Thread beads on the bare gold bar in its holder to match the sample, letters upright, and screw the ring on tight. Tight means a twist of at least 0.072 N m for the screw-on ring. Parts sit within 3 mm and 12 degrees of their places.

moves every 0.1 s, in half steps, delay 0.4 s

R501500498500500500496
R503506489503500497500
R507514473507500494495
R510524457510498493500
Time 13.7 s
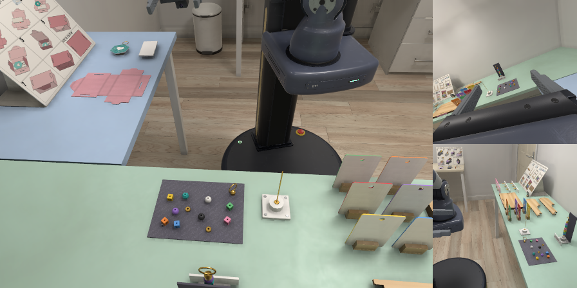C546 R474571437491508401401512510110e526500476

R512530449512498490491
R513538438516496489500
R517546424521494487491
R519550415524492491500
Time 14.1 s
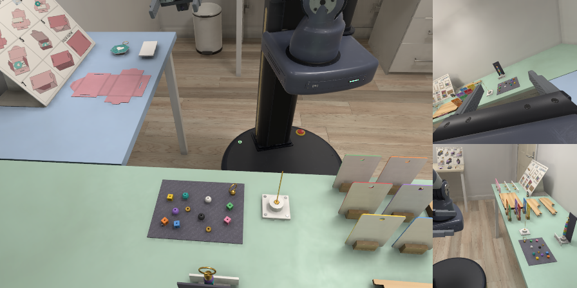C546 R474573434491511401402515510101e526499475

R520552413525492493491
R519552415526492495500
R519552415526490496491
R519554415525490499500
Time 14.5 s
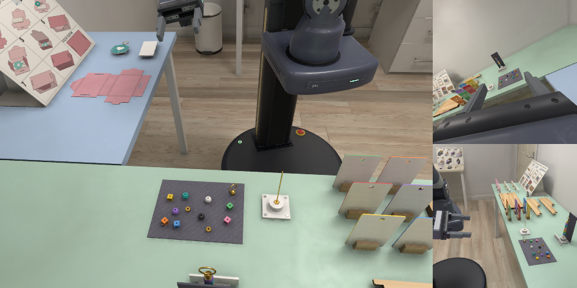C546 R478584416498527404403522509083e525498465

R521554415525490501491
R521552417524490503500
R519552417523490506491
R519552415523490508500
